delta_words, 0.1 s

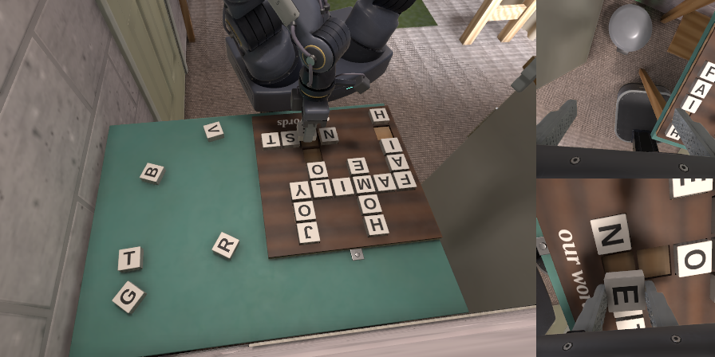R 99 547 437, 0 100 0, 3 0 -100, 41. L 511 371 424, 0 100 0, -92 0 -38, 110. Base. Camera 615, 1 88 48, 100 -1 0

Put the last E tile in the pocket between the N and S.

R right 12 down 15 away 8 ccw 5 close 8 L right 0 tipaway 0 B500500500
